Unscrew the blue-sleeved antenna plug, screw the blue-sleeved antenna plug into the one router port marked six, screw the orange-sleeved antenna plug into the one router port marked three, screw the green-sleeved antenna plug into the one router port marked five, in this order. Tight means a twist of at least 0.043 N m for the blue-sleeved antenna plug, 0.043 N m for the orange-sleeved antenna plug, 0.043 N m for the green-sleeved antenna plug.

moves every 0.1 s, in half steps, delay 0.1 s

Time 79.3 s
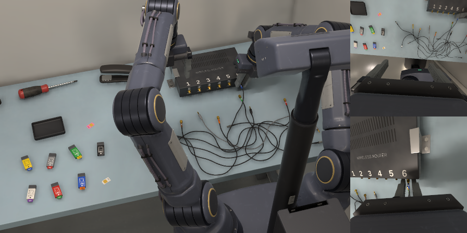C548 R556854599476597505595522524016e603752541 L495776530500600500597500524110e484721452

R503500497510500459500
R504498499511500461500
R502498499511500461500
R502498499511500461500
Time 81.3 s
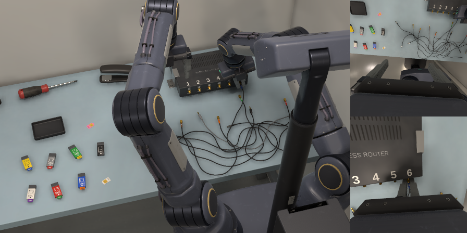C548 R556854600513598514596484524007e581752535 L495776530500600500597500524110e484721452

R499500498490500541500
R499500498489500539500
R499500498491500537500
R499500498491500538500
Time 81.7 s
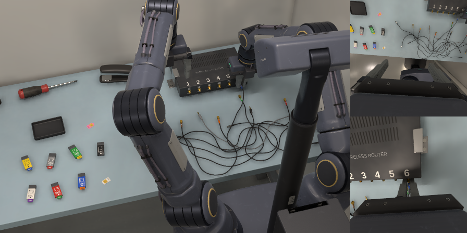C548 R556854599484598506596514524007e598751540 L495776530500600500597500524110e484721452

R499500498491500538500
R499498498491500537500
R501498497494502521500
R502498499498500507500
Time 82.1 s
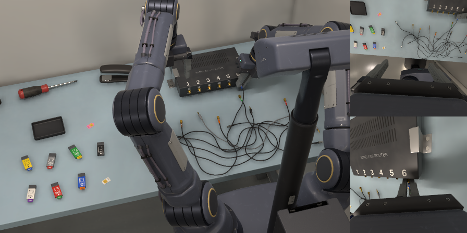C548 R556854599460592501589539522007e612755543 L495776530500600500597500524110e484721452

R502498499500500500500
hold
R502498499500500500510
R502498499501500497509
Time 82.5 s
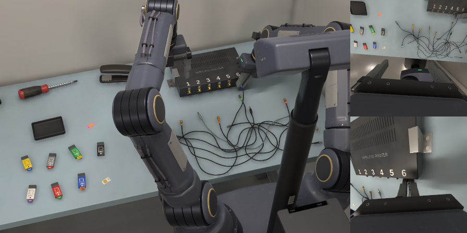C548 R556854599460592500589539523007e612756543 L495776530500600500597500524110e484721452

R501498497503500495500
R501500497505500484500
R501500497506500473500
R499498498508500466500
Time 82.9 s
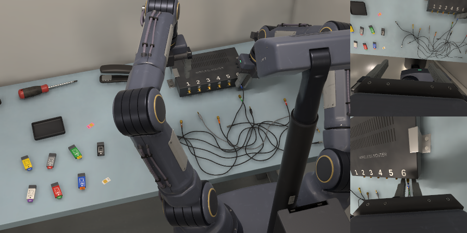C548 R556854599470595503593528524016e606753542 L495776530500600500597500524110e484721452

R502498499509500462500
R501500497510500459500
R502498499510500459500
R504498499511500461500
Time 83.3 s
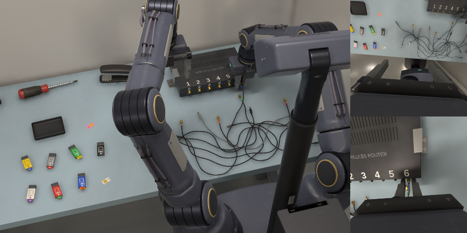C548 R556854599497600509597500525016e590751538 L495776530500600500597500524110e484721452

R504498499511500461500
R502498499511500461500
R501498497510500459500
R503500497510500459500
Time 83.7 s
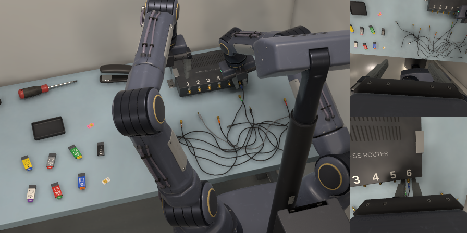C548 R557854600525595517593471524016e574754533 L495776530500600500597500524110e484721452

R504500499511500461500
R504498499511500461500
R502498499511500463484
R502498499507500475500
